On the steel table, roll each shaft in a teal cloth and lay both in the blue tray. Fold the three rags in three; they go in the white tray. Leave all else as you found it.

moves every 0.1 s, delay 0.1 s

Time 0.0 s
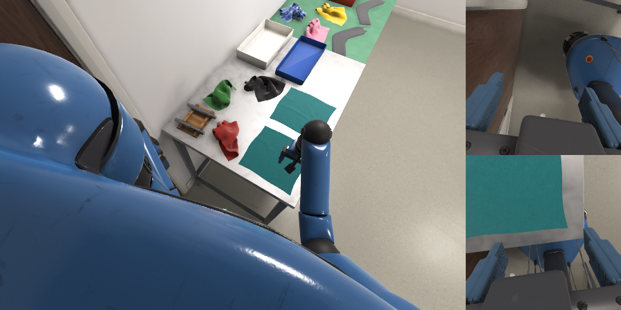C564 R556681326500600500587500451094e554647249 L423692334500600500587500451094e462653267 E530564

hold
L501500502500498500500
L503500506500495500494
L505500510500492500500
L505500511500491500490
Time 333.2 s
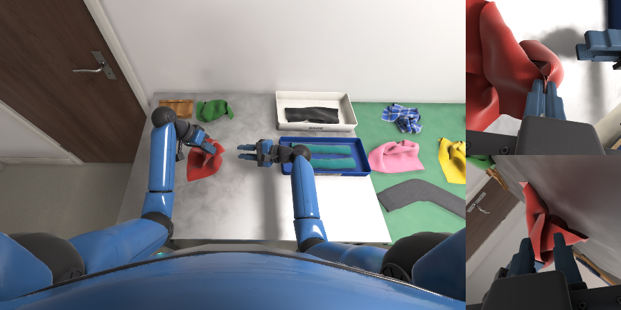C560 R505679355412538530510575434026e554653258 L481672351556583500576449459004e446649275 E500560

R499498496492511508500 L500497500
R500499496492510508500 L500497500
R500499496491511508500 L500498500
R499499497491512508500 L500498500
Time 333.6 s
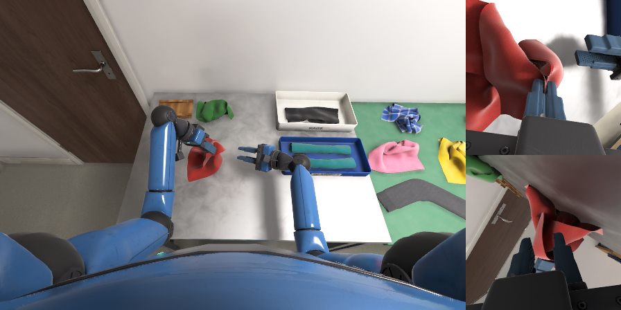C560 R505679353414533540489565425026e554654250 L481672351556583500576449459004e446648275 E500560

R499499496491512507500 L500498500
R498499496491512508500 L500498499
R497499496491512508500 L500497499
R498500496491512508500
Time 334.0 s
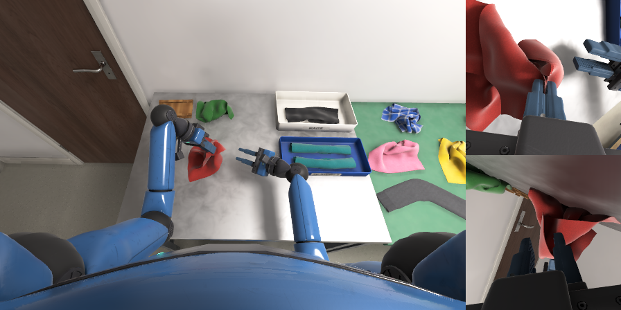C560 R505678352419529551468551420026e554654242 L481671351556583500576449459004e446648275 E500560

R498500496492512509500 L500498500
R497499496493512509500 L500498500
R497499496493512509500 L500497500
R497499496493512509500
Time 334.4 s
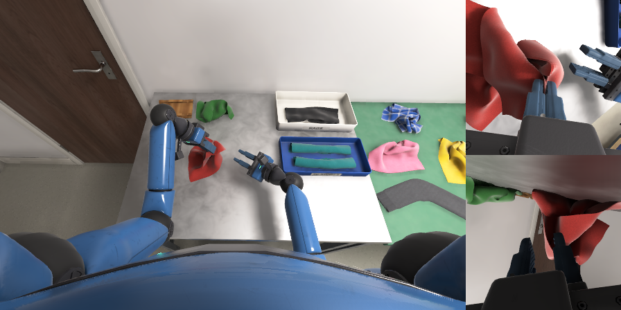C560 R504678350426526562447535422026e555653235 L481670351556583500576449459004e446648275 E500560

R497499497494511509500 L500498500
R497499497495510510500 L500498500
R497499497496509510500 L500498500
R498499496496509509500 L500498500
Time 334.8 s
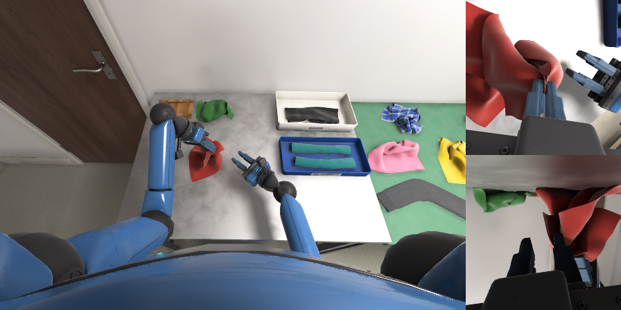C560 R503678349433524571433521429026e557652229 L481669351556583500576449459004e447648276 E500560

R498499497496508508500 L500498500
R498499497497507507500
R498499498498506506500 L500499500
R498499498499504506500
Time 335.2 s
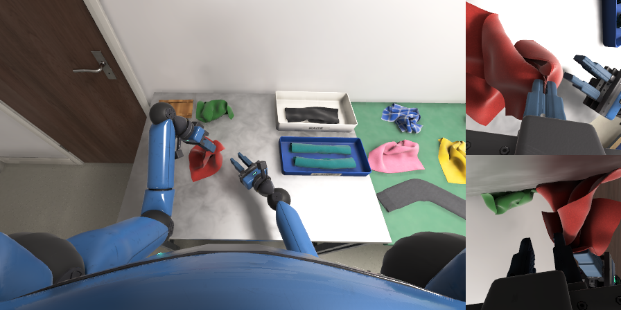C560 R501678347441519578421505439026e560651226 L481668351556583500576449459004e446648276 E500560

L500499500
R500500500500501501500
hold
hold
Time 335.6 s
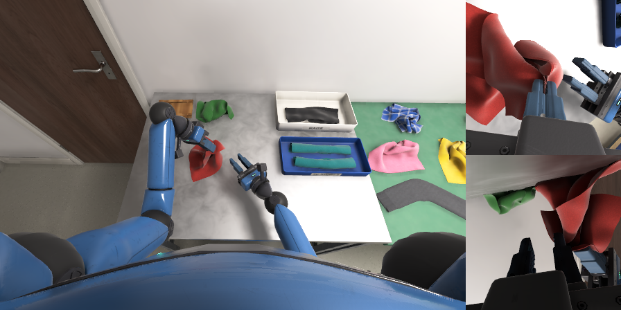C560 R501677347443517580418500442026e561651226 L481668351556583500576449459004e446648276 E500560

R497500504499496500500
R495501509499492500500
R494501512500490500500
R492500514501489500500
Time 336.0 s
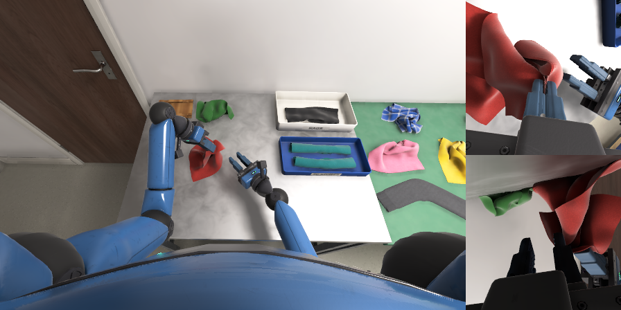C560 R500678349438517577422499438026e559652229 L481668351556583500576449459004e446648276 E500560

R492500514501490500500
R492501513501492501500
R490502512501495501500
R488502512
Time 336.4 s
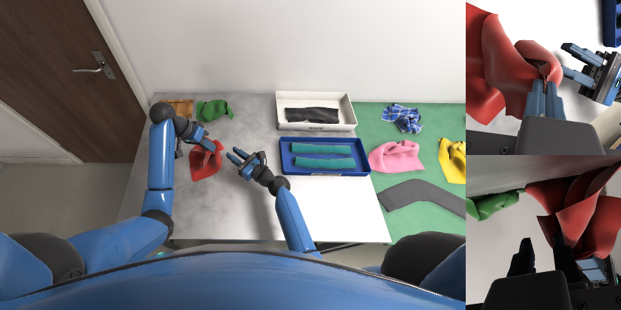C561 R496678355428516567432500427026e555653239 L481668351556583500576449459004e447648276 E500560

R487502512500499500500
R486502511
R489501509501500501500
R492501506
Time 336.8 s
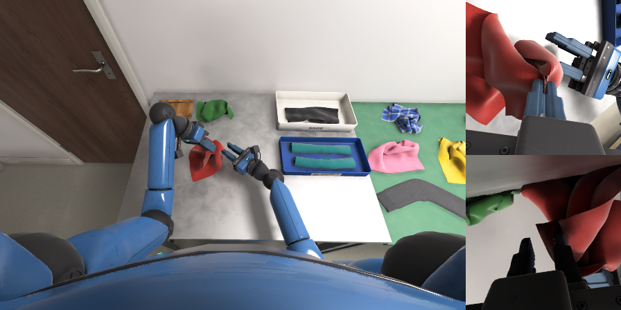C560 R491679360426515565434500425026e554654246 L481668351556583500576449459004e446648276 E500560

hold
R499499500
R500499499500500500487
R500500500
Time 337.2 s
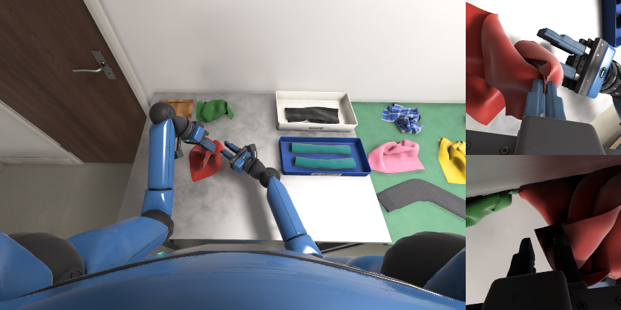C560 R488679362426514566434500425026e553654248 L481668351556583500576449459004e447648276 E500560

hold
hold
hold
hold
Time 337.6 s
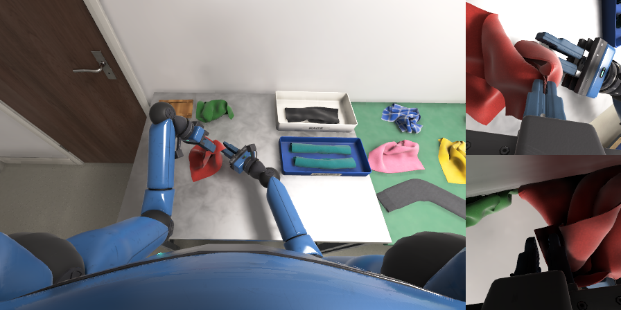C560 R488679362426514566434500425013e553654248 L481668351556583500576449459004e447648276 E500560

R500499499500500500494
R500500499500500500494
R500500500
hold
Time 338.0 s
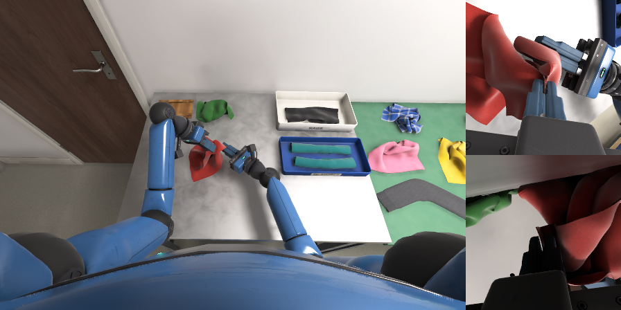C560 R488680362426514566434500425006e553654248 L481668351556583500576449459004e446648276 E500560

hold
hold
hold
hold
hold
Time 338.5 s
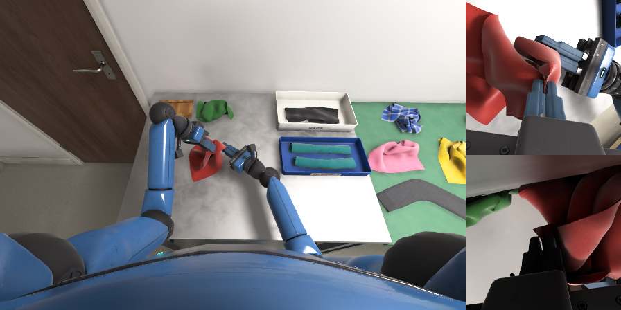C560 R488679362426514566434500425004e553654248 L481668351556583500576449459004e447648276 E500560

R500500500500500500495
hold
hold
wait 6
R502498500503499496500 L500499500501501499500
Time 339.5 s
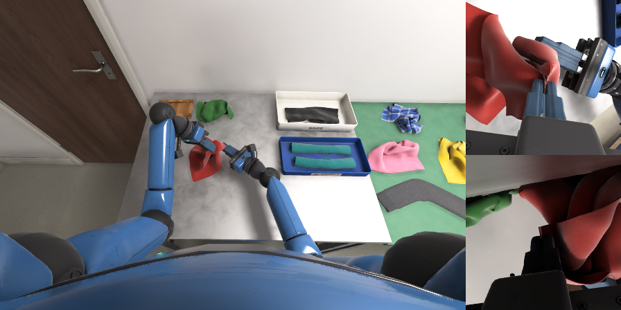C560 R488679362426514566434500425002e553654248 L481668351556583500576449459004e446648276 E500560

R503495501506499493500
R504494501508499492500 L500499499501500500500
R505494502509499490500 L500499499501500500500
R505493502510499489500 L500498500501500499500
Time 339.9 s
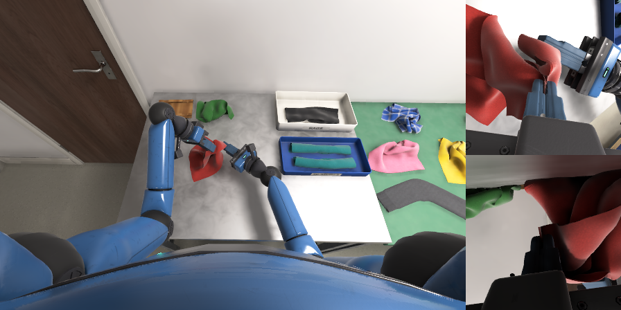C560 R489678362426515566435509425002e553654248 L481668351557582501575449458004e446648276 E500560

R505492502511499488500 L500498501502500499500
R505493502511499487500
R505492502511499487500 L500499500501501500500
R506491502512498487500 L500498500502501499500
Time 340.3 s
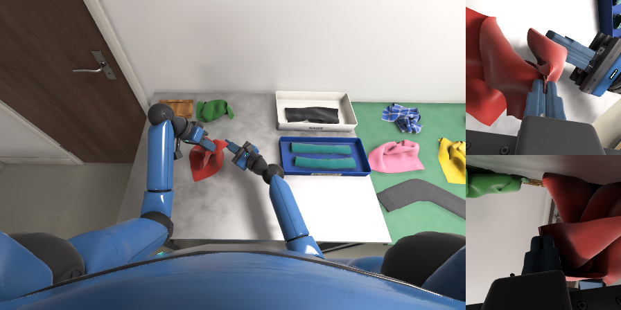C560 R492675363428518567441535428002e553654247 L481668351557582503574449456004e446648275 E500560

R506491502512498486500
R506491502512498486500 L499498499501500499500
R506491502511498487500 L499498499502500499500
R505491502511498487500 L500498500502500499500
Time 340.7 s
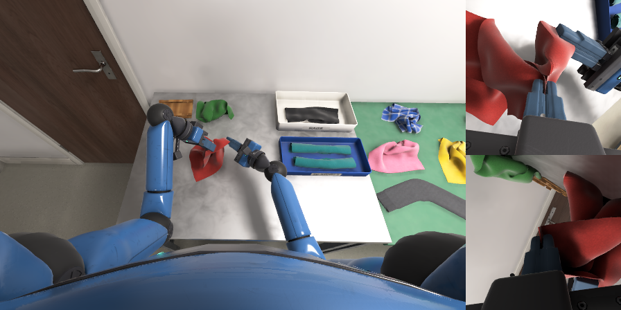C560 R494671364430520569453559435002e554654246 L481667351558581504573450455004e446649274 E500560

R504491502510498487500 L500498500502500499500
R505491502510498488500 L500498500502501499500
R505490501510498488500 L500498500501501499500
R504490501510498488500 L501497500501500499500
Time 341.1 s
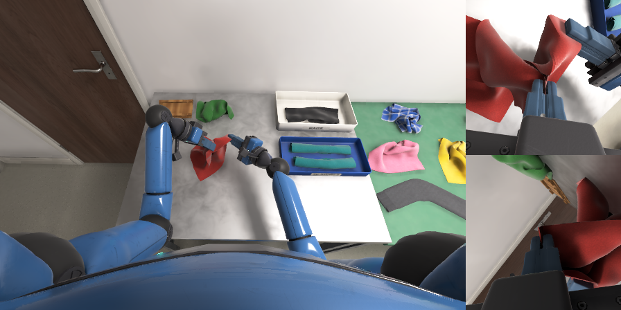C560 R496667365432522570468577445002e554654246 L481666351560580507572450452004e446649273 E500560

R504490501509498488500 L502496500502500499500
R505490501509498488500 L502496500502501498500
R505489501510497488500 L502496500502501498500
R504489501510497488500 L502496500503500498500
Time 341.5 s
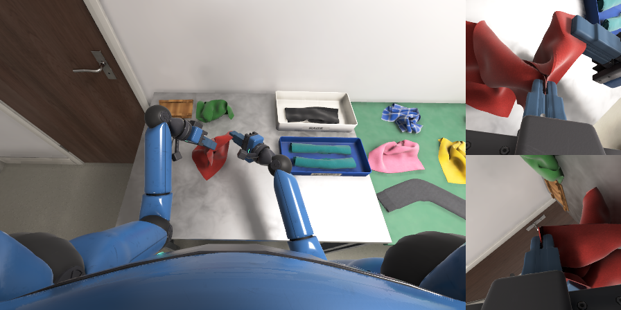C560 R498663365434524571484588454002e554654246 L482664352562578509571449451004e446649273 E500560

R504488502509498488500 L503495500503500498500
R504488501509497488500 L503494500502501498500
R503488501509497488500 L502494501502501498500
R503488501509497487500 L502495501502500498500
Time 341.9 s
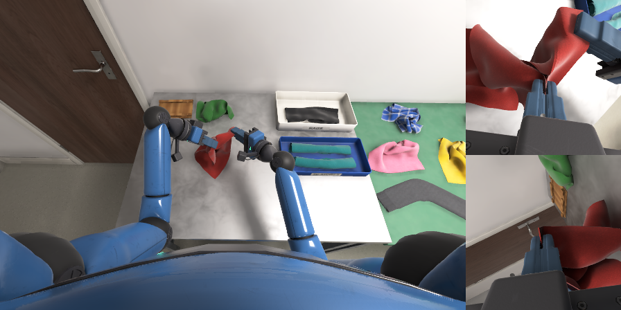C560 R500658366436526572505595469002e554654246 L483662352565575511569449448004e446650272 E500560

R502487500509497487500 L502495500502500498500
R502487500509497488500 L502494500502501498500
R501487500509497488500 L502493501503501498500
R501486500509497488500 L502492502503501498500
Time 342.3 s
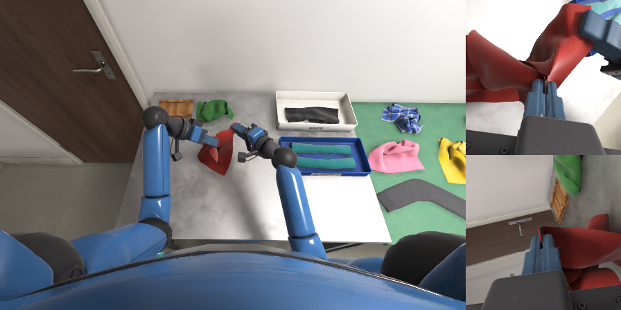C560 R501653366438529573525595484002e553654247 L484660352567573514567448446004e446650272 E500560

R501486500509497487500 L503492501502501498500
R501485500510497487500 L503491501502501498500
R501485500509497488500 L502490502503500498500
R501485500509497488500 L502490502503500498500
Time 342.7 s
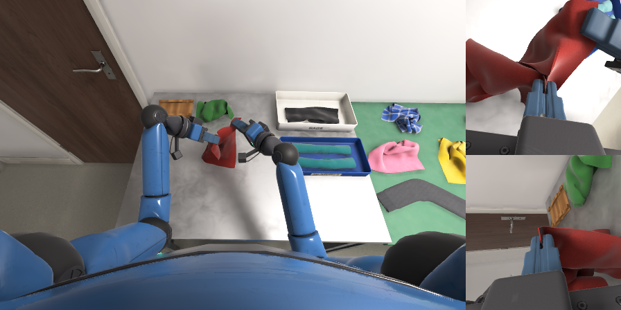C560 R501646366440530574544590499002e553654248 L485656353570570515564448443004e446649272 E500560

R501485500509497487500 L502490501502501498500
R501485500509497487500 L502490502502501498500
R501485500509497487500 L502490502503501498500
R501485500509497487500 L502490501503501498500
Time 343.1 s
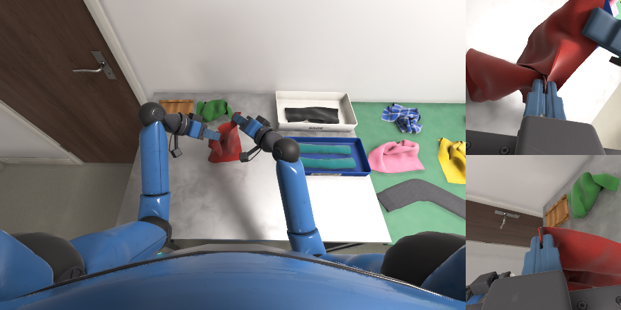C560 R501640366443531576560579513002e553654250 L486652354572567518562449441004e445649273 E500560

R500486500508497487500 L501490501502501498500
R500486499508497487500 L501490501502501498500
R501486500509497486500 L501490502502501498500
R501485500509496485500 L501490502503501497500
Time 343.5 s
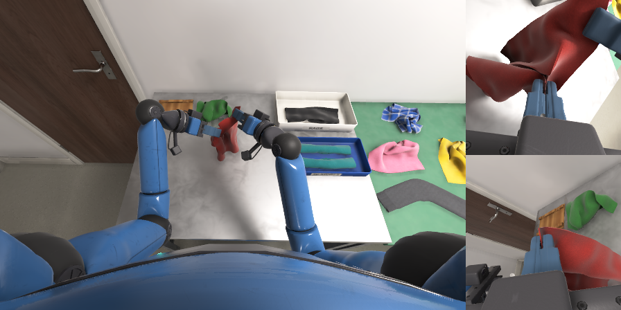C560 R502634366445532577572565524002e552653253 L487648355574564519560449438004e445649274 E500560

R500485500509496484500 L501489501503501497500
R500485500509496484500 L501489501502501498500
R500486500509496485500 L500489501502501498500
R500487500508497486500 L500491501502501498500
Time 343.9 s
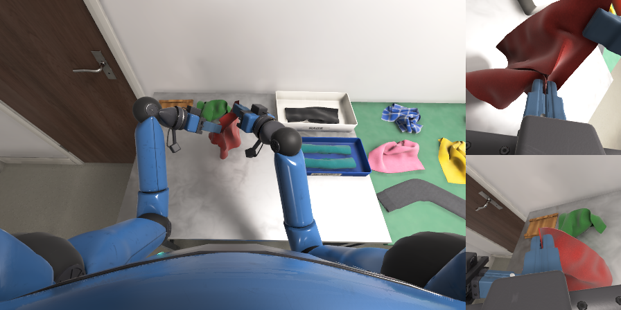C560 R502628366448533579583542537002e550653257 L488643355577560520557449435004e445648275 E500560

R501488500507497487500 L500492501502501498500
R501490500506497489500 L501492501502501498500
R500492500505498491500 L501494501502501499500
R500495500
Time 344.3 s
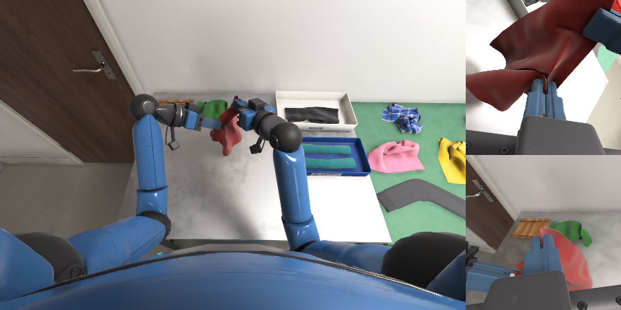C560 R502623366451534580587518545002e549652260 L488638356580557521554450433004e445648276 E500560

hold
hold
L499500500500500500500
hold
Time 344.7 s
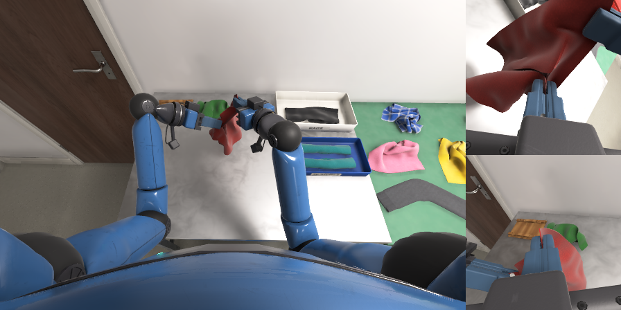C560 R502621366452534581588513546002e549652261 L488638356580556521553450432004e445648277 E500560

hold
hold
hold
R501499499 L499500499500500500507
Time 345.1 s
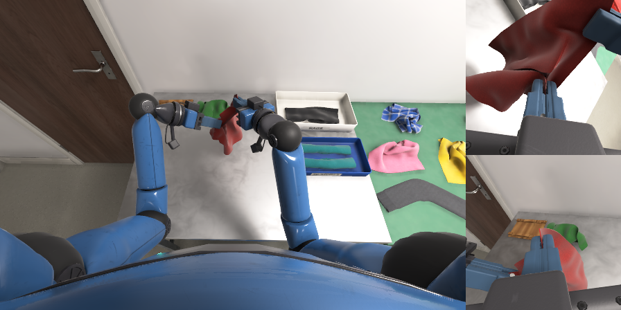C560 R502621366452534581588513546002e549652261 L488637357580556521553450432004e444648277 E500560

L499500499500500500520
L498500499
R501500499 L496500499499500500524
R501499499 L491500497500499500500
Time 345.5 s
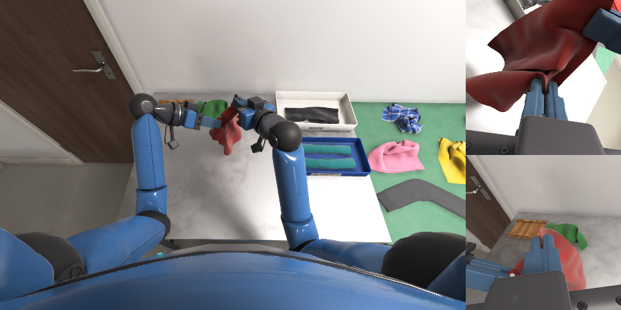C560 R502621366452534581588513546002e549652261 L488637356580556522553450432006e444648277 E500560

R500499499 L485499494503499499500
R499497499 L479498490505499498500
R499495499 L475498487507498497500
R499494500 L478504486510497498500
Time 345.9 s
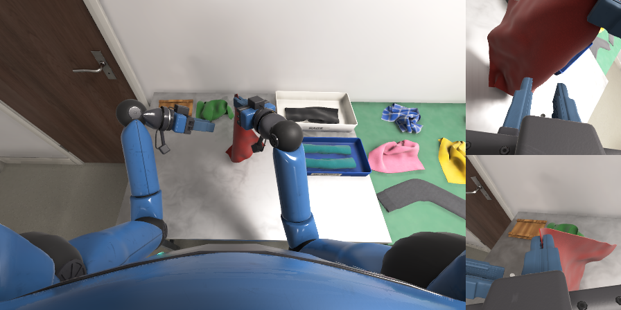C561 R502621366452534581588513546002e549652261 L481637354581553525553451431028e442649273 E500560

R500494500501500500500 L483511486512497498500
R501494499 L487518485513496498500
R501494499501500500500 L489523486514495499500
R500494500 L492525487514494499500
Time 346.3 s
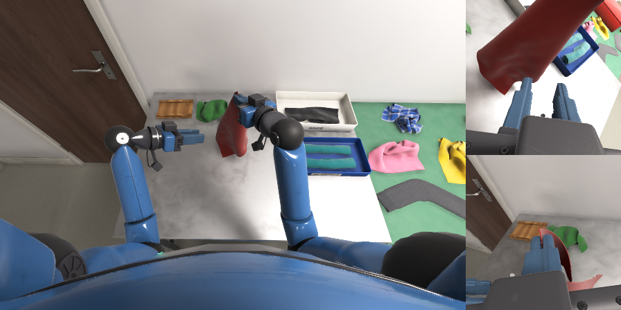C560 R502618366452534581588513547002e549652262 L473642347581545538556462426028e443653257 E500560

R500495500501500500500 L495525489514494499500
R500495500 L499526491514493500500
R500495500501500501500 L502526493513492502500
R500496500 L504526494513491503500
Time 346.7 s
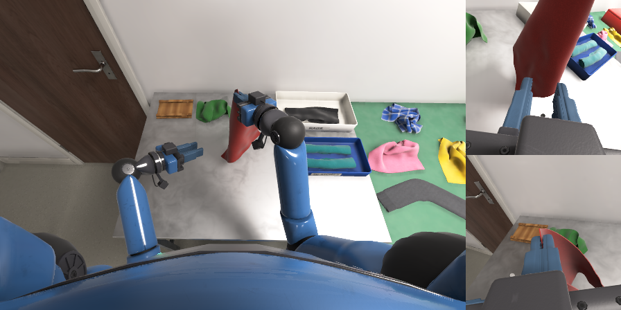C560 R502616366452533581588513547002e548652263 L471653343577534554562478425028e448653237 E500560

R500496500501500500500 L505526494513491503500
R500496500501500500500 L505522495512492503500
R500497500 L503517496509493503500
L501509497505496502500
